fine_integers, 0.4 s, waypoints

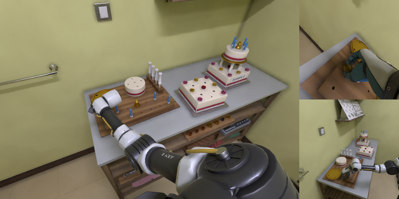R 646 -232 53, 1 1 -100, 100 -2 1, 25, tips 15 26 124, 24 66 125, 6 66 125, -10 40 66, -22 39 60. Base. Head -41 44. Camera 55 -57 717, 54 -47 -70, -66 -76 0
64646,-23224,5303,22391,22035,177,2478,1523,2649,12435,2386,6627,12529,585,6626,12532,-999,4047,6612,-2157,3869,5993,0,0,0,-7150,7664

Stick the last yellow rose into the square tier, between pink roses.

64655,-23218,5293,22391,22035,177,664,1526,2939,12357,2400,6341,12451,585,6296,12453,-1003,4063,6610,-2133,3862,5993,-1,18,0,-7139,7660
